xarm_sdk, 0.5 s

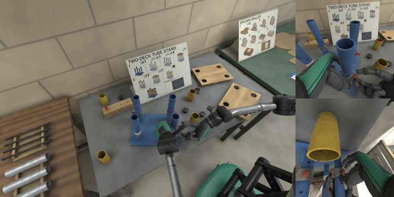R 508 133 89, 66 75 0, -38 34 -86, 25, tips 15 27 124, 24 67 125, 7 67 126, -10 40 66, -21 39 60. L 538 171 106, -12 -51 -85, -99 11 7, 54, tips 15 -12 125, 24 -81 126, 6 -81 126, -10 -40 66, -22 -39 59. Base. Camera 361 445 770, 49 -37 -79, -64 -76 -4
right.set_servo_cartesian([508.4, 132.7, 89.0, -89.7, 30.6, -41.4])
right.set_gripper_position(225)
right.move_thumb(15.1, 26.8, 124.0)
right.move_index(23.6, 67.3, 125.2)
right.move_middle(6.6, 67.0, 125.6)
right.move_ring(-9.9, 40.2, 65.9)
right.move_little(-21.2, 38.8, 59.9)
left.set_servo_cartesian([538.1, 170.9, 105.5, 175.3, -31.3, -93.9])
left.set_gripper_position(480)
left.move_thumb(14.5, -11.8, 124.8)
left.move_index(23.7, -81.0, 125.6)
left.move_middle(6.2, -81.1, 125.7)
left.move_ring(-9.9, -40.0, 66.0)
left.move_little(-21.6, -39.3, 59.4)
base.move(0.0, 0.0, 0.0)

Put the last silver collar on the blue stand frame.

right.set_servo_cartesian([486.4, 103.4, 136.1, -89.6, 30.6, -41.4])
right.set_gripper_position(265)
right.move_thumb(15.1, 22.8, 124.0)
right.move_index(23.6, 70.3, 125.2)
right.move_middle(6.6, 70.0, 124.6)
right.move_ring(-10.0, 40.4, 66.0)
right.move_little(-20.9, 38.7, 59.9)
left.set_servo_cartesian([539.8, 175.5, 170.4, 175.4, -31.3, -94.0])
left.set_gripper_position(481)
left.move_thumb(14.6, -11.8, 124.8)
left.move_index(23.7, -81.2, 125.6)
left.move_middle(6.1, -81.2, 125.7)
left.move_ring(-9.9, -40.1, 65.5)
left.move_little(-21.4, -39.4, 59.6)
base.move(0.0, -0.1, 0.0)
